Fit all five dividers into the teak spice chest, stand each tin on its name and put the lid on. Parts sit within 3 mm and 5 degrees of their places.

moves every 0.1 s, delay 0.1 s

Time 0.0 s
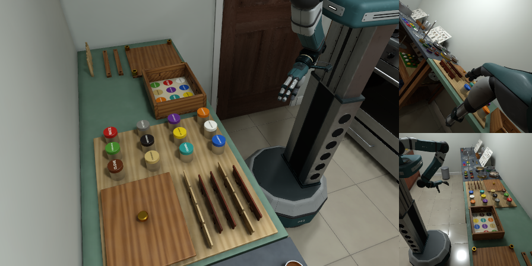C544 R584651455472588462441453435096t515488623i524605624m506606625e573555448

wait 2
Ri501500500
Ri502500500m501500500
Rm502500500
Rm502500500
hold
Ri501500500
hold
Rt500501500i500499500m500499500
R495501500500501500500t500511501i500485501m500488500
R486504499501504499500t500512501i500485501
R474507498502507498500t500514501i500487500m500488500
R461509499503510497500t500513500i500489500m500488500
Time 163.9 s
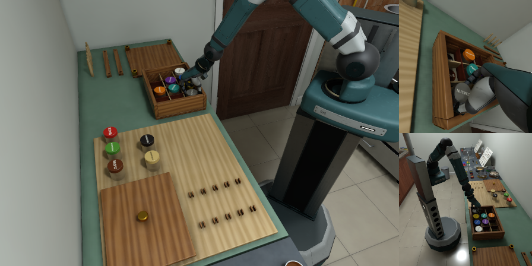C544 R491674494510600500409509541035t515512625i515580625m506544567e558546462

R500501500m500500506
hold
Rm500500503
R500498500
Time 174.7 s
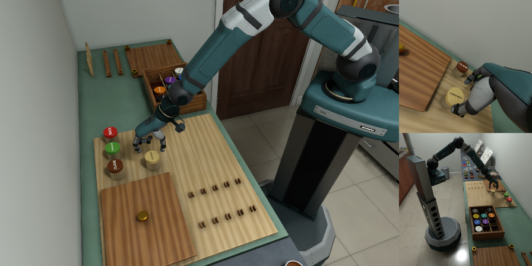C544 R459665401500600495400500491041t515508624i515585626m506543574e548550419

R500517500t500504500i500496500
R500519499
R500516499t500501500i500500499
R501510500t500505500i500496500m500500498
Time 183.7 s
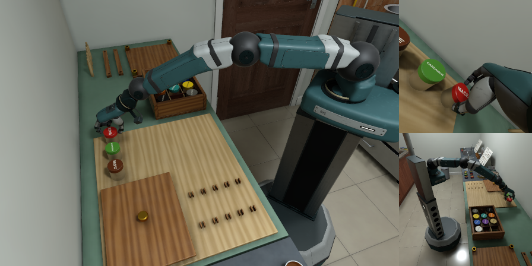C544 R415674431484598514403486482035t515512625i515581625m506544574e533591431

Rt500503500i500496500m500500499
R500500500t500504500i500495500m500500501
Ri500495500
Rt500499500i500499500m500500501
Rt501503499i501496499m500500499
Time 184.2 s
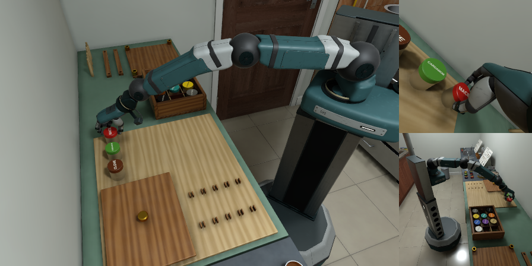C544 R415674431484598514403486482032t515514625i515578625m506544575e533591431

R500498500t501505499i501495499m500500497
R500490500t500506499i500494499
R500480500i500495500m500500497
R501466500m500500497
R501455502m500500497
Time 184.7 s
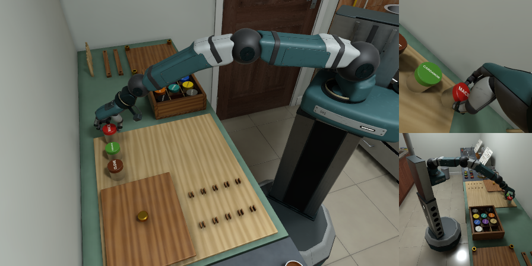C544 R415666431483598515403486482030t515515624i515577625m506544570e533584431

R505456511500502499500m500500497
R511464523500503499500
R516479536500505500500
R519493545500507500500
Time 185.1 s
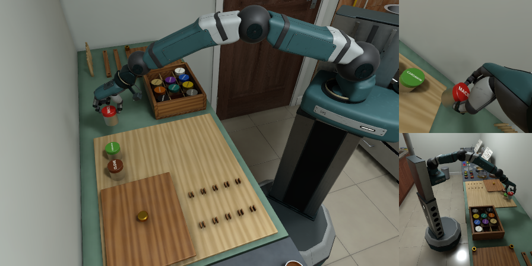C544 R420651440484598515402486487030t515515624i515577625m506544568e537569435

R520500549500508499500
R521500550500508499500m500501499
R521499550500508500500
R521499550500508500500
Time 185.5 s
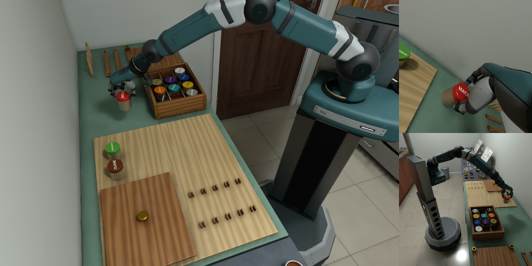C544 R429650462486598517401486499031t515515624i515577625m506544567e542562443

R521500550500508499500
R521500550501508499500
R521500551501508500500
R522500551500508500500
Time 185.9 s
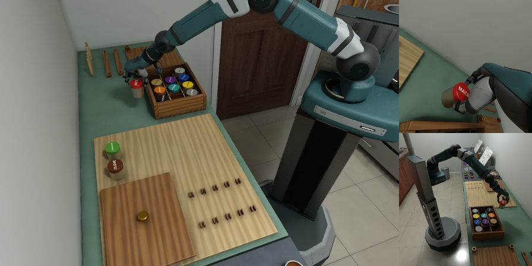C544 R438651483488598518402486511031t515515624i515577625m506545567e546558452

R521499550500508500500
R521499551500508500500
R522500551500508500500
R522500551500508500500
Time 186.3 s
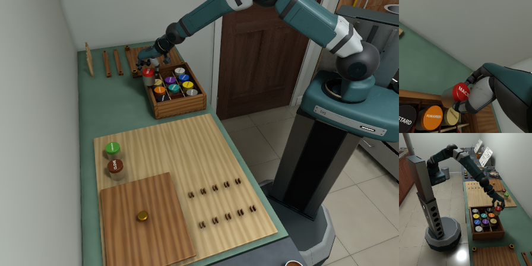C544 R447651505491598520404486523031t515515624i515577625m506545567e549557461

R522500550500508500500
R522500550500508500500
R520499548500507500500
R518500544500507500500
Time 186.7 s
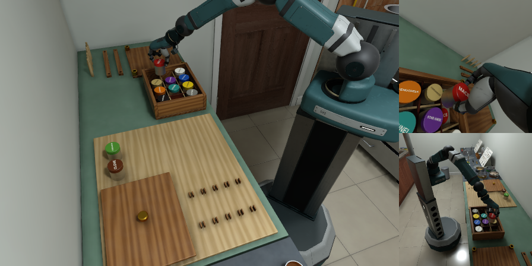C544 R456651526493598520407487535031t515515624i515577625m506545567e553559469

R513506530500505500500
R508512516
R503508507
hold
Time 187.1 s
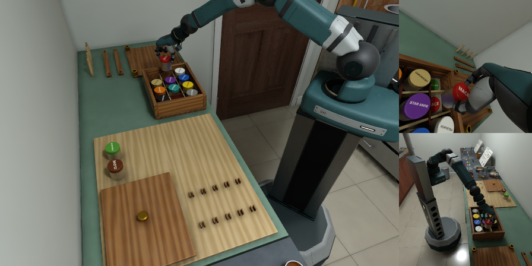C544 R459654535495598521409487539031t515515624i515577625m506545567e553562473

R501500500500500500500
hold
R501501500
R500506500
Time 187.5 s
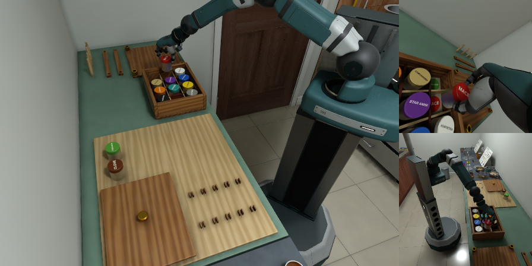C544 R459654535495598521409487539031t515515624i515577625m506545567e554563473

R500514500
R500523500
R500530500
R500530500
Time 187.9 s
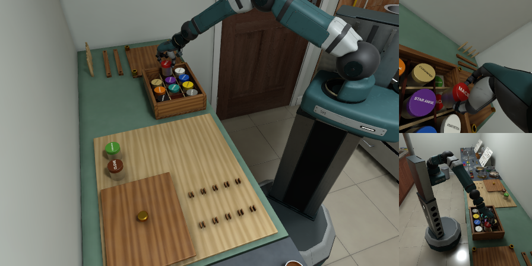C544 R459664535495598521409487539031t515515624i515577625m506545567e551568475

R500526500
R500520499
R500513500t500504500i501496500
R500506500t500501500i500499500
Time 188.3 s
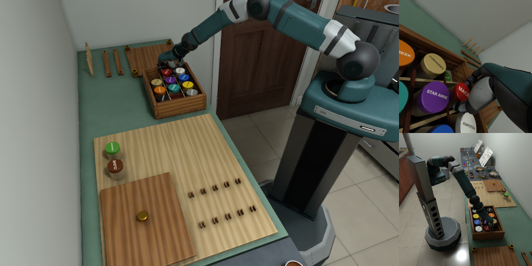C544 R459673535495598521409487539031t515515624i515577625m506545567e550574476

Rt500499500i500501500
Rt500497500i500503500
hold
hold
Rt500499500i500502500
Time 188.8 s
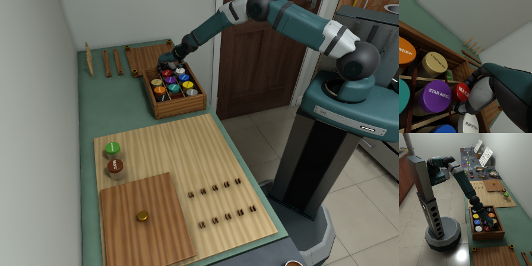C544 R459674535495598521409487539035t515512624i515579626m506545567e550575476

hold
hold
hold
R500491500
R500481499t501494500i500504500m500500502
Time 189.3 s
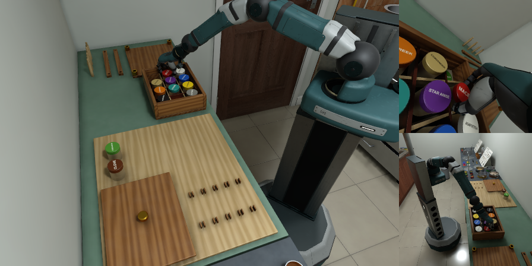C544 R459672535495598521409487539036t515512624i515581626m506545567e550574476

R498471493500499500500t500496500m500499504
R495467484500498500500m500499505
R491478469500496501500m500499505
R488493457499495501500
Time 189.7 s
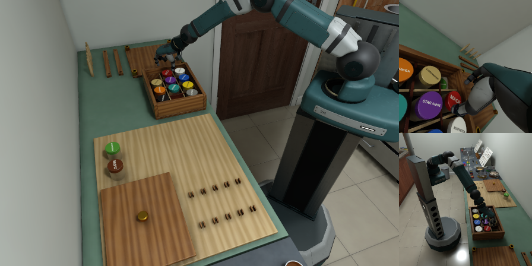C544 R457661528493598521408486536041t515508624i515585626m506543572e551564471

R485499451499494501500m500500502
R484499450499493500500
R485500450499493500500
R485500450498494501500
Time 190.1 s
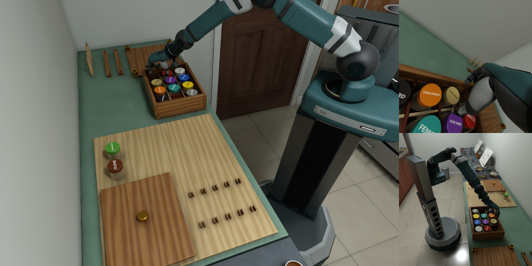C544 R451660506490598518405485527041t515508624i515585626m506543574e549560462

R485500449498494501500
R485500449499493501500
R485500449499493501500
R485500449499493501500
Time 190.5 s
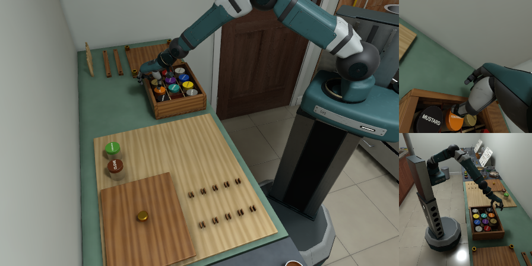C544 R444661484487598515403484517041t515508624i515585626m506543574e546559453

R484500449499493500500
R484500449498493500500
R485500449498494501500
R486500449498493501500
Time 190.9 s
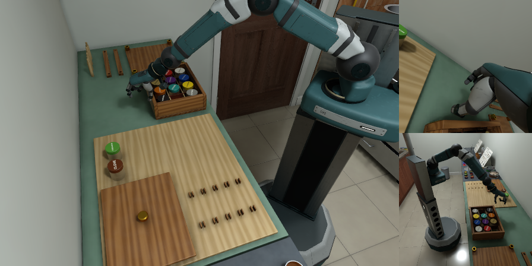C544 R438661462485598512402484507041t515508624i515585626m506543574e543559444

R485500449499493501500
R485500449499493501500
R485500449498494500500
R485500449498494500500
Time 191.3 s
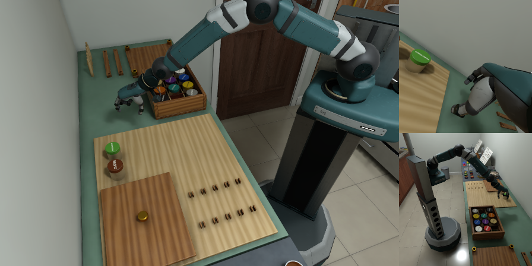C544 R431661440483598508401484497041t515508624i515585626m506543574e540563435

R486500449499494501500
R485499449499494501500
R486501452499494501500
R488502457499495501500
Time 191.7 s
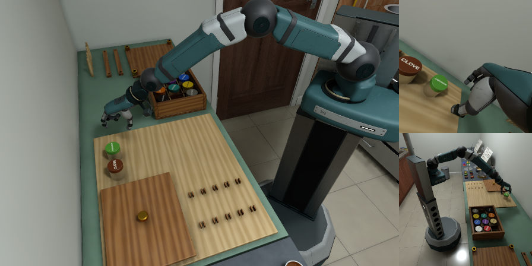C544 R425661419482598505402483488041t515508624i515585626m506543574e538569426

R492507470499497500500
R496512485499499500500
R498508494
R500502498
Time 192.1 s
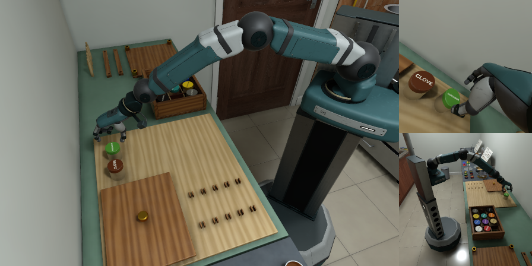C544 R422664410482598503403483486041t515508624i515585626m506543574e536574423

hold
hold
R499506500
R499512501
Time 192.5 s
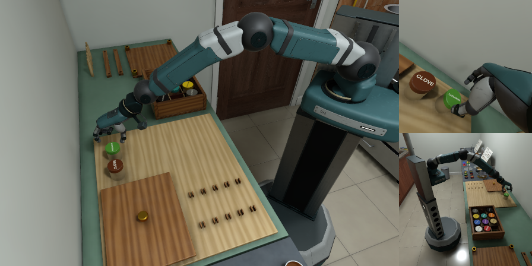C544 R422665410482598503403482486041t515508624i515585626m506543574e536575423

R500517501
R500519500t500504500i500497500
R500517500i500496500
R500512500t500504500i500497500
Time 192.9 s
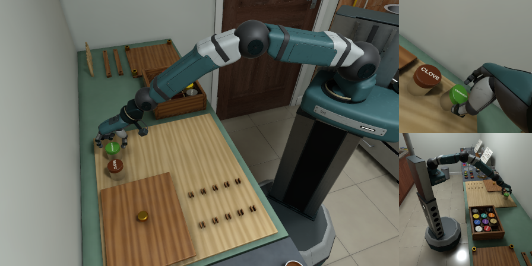C544 R422673410482598503403482486038t515510624i515582626m506543574e535580423

R501507500t500503500i500497500
Rt500499500i500499500
Rt501500500
Rt500504500i500495500
hold
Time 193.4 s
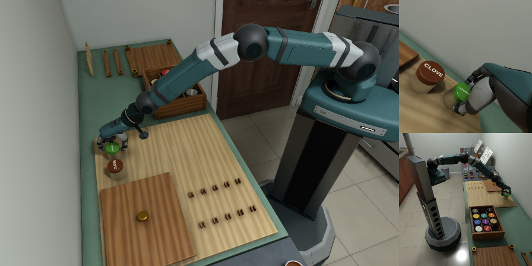C544 R422675410482598503403482486035t515512624i515580626m506543574e534581423

Rt500505500i500495500
Rt500501500i500498500
Rt501505500i501494499m500500498
Rm500500497
R500498500t500506499m500500497
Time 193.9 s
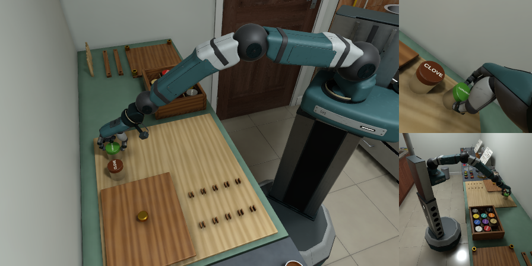C544 R422675410482598503403482486031t515514625i515576625m506543572e534581423

R500491500m500500497
R500481500m500500497
R500467500m500500497
R500457502
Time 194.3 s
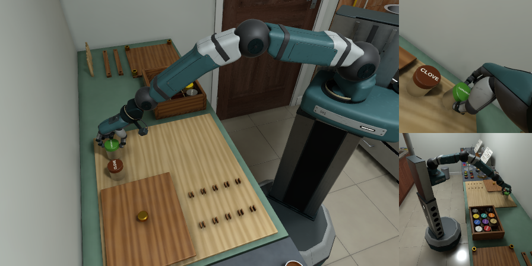C544 R422666410482598503403482486030t515515624i516577625m506544568e536575423

R502457511500501500500
R504462522500503500500
R507477535500505500500
R509493546500507500500
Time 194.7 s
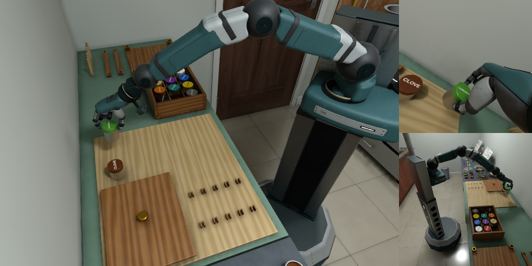C544 R424651420481598504402482490030t515515624i516577625m506543567e540563427

R509500551500507500500
R509500553500508499500t501506500m500501499
R510499552500508499500
R510499552500508500500
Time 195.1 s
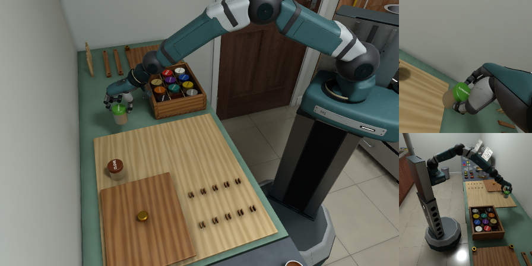C544 R428651442482598506402482502031t515515624i516577625m506544567e542560436

R510499553501508500500
R510500553501508500500
R509500553500508500500
R509499552500508500500
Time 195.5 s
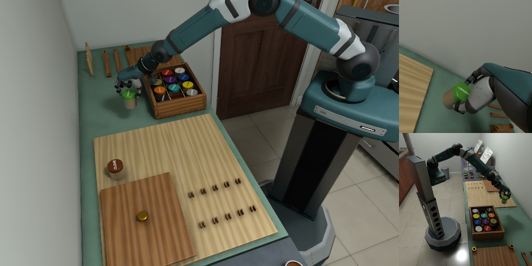C544 R432651462483598508402482512031t516515624i516577625m506544567e543559443

R510499553500508500500
R510500553500508500500
R510500552500508500500
R510500552501507500500
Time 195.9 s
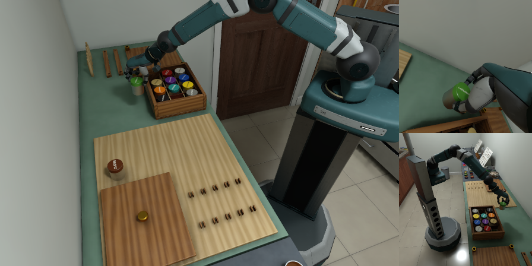C544 R436651487484598510405482526031t516515624i516577625m506544567e545560454

R510499553501507500500
R510499553500508500500
R510500552500508500500
R510500551500507500500
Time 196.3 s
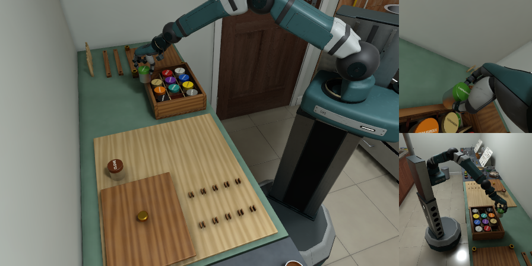C544 R440651510486598512409482536031t516515624i516577625m506544567e547565463

R510500549501507500500
R509501545501506500500
R506506531500504500500
R504511516
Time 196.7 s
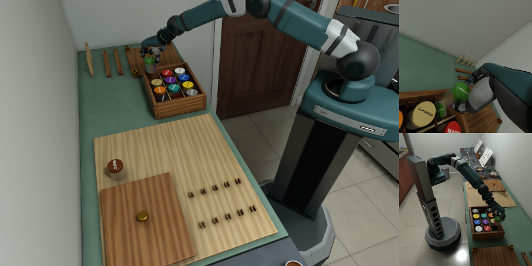C544 R443652528487598513412483544031t516515624i516577625m506544567e548572471

R502508506501501501500
hold
R501499501500500500500
hold
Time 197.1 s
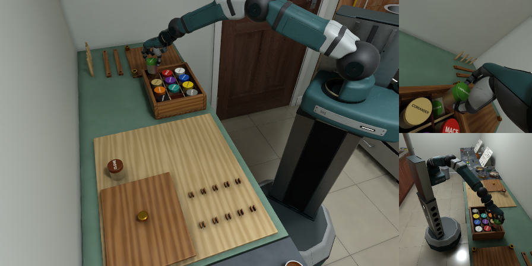C544 R444654530487598514412482545031t516515624i516577625m506544567e548573472

hold
R500506500
R501514500
R501524500
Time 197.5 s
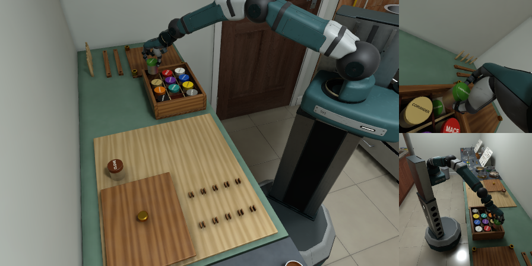C544 R444657530487598514412482545031t516515624i516577625m506544567e547575472

R501531500
R500530500
R500526500
R501520500
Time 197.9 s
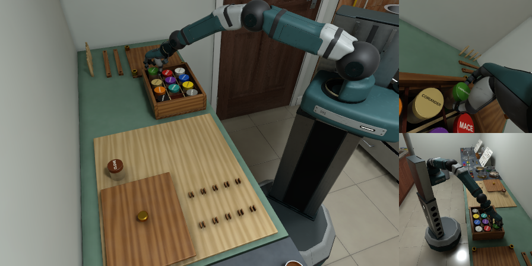C544 R444670530487598513412482545031t516515624i516577625m506544567e545584473

R500513500t500504500i500496500
R500506500t500501500i500499500
Rt500499500i500501500
Rt500497500i500503500
